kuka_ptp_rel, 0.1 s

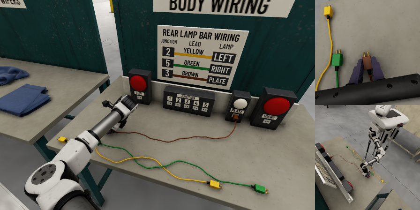R joints -89 79 90 88 135 98 -103, 603 518 17, -17 55 -82, 96 29 0, 21. Torso joints 620. Base. Camera 246 41 604, 69 38 -62, 48 -88 0

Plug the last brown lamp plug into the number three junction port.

PTP_REL {A1 -0.24, A2 0.74, A3 -0.51, A4 1.21, A5 -0.56, A6 0.24, A7 0.93}
GRIP(0.0)
